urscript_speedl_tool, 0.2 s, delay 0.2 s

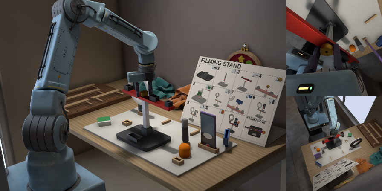R -15 534 1537, 0 100 0, 99 0 14, 37. Base. Camera 738, -2 33 94, 100 7 0

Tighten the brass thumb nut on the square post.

speedl(in_tool([0.041, -0.005, -0.002, -0.02, 0.00, -2.14]), a=5)
rq_move(126)
set_base([0.000, 0.000, 0.00])
